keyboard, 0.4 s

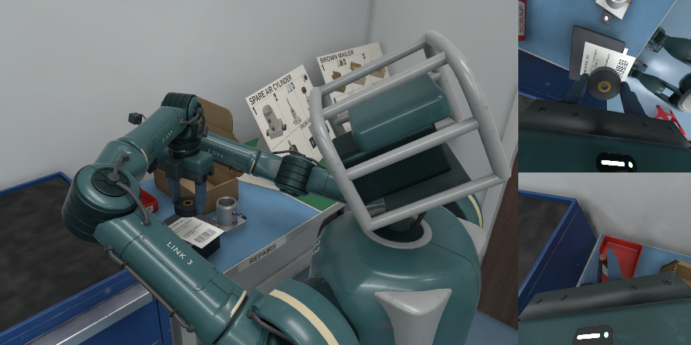R -349 527 978, -74 64 21, 26 -2 97, 11. L -147 492 780, 0 100 0, 85 0 -53, 57. Base. Camera 1493, 0 47 88, 100 -1 0

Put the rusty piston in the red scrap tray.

R> f19 x11 L> x10
